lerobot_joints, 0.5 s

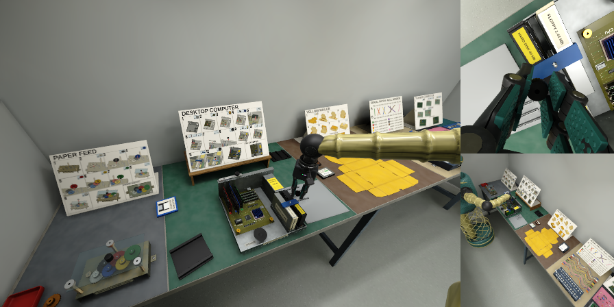R joints 140 66 30 124 -81 -71 -97, 583 -391 175, 0 -1 -100, 60 80 0, 21. Torso joints 721. Base. Head -10 35. Camera 137 -15 727, 81 -14 -57, -17 -98 0
{"j1.pos": 140.0, "j2.pos": 66.2, "j3.pos": 30.5, "j4.pos": 123.5, "j5.pos": -81.5, "j6.pos": -70.6, "j7.pos": -97.4, "grip.pos": 19, "t1.pos": 721.5, "forward.pos": 0.0, "left.pos": 0.0, "turn_left.pos": 0.0, "pan.pos": -10.0, "tilt.pos": 35.1}

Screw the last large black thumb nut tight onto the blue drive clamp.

{"j1.pos": 137.6, "j2.pos": 63.8, "j3.pos": 31.1, "j4.pos": 125.3, "j5.pos": -82.0, "j6.pos": -67.7, "j7.pos": -106.4, "grip.pos": 10, "t1.pos": 721.3, "forward.pos": 0.0, "left.pos": 0.0, "turn_left.pos": 0.0, "pan.pos": -9.9, "tilt.pos": 35.0}
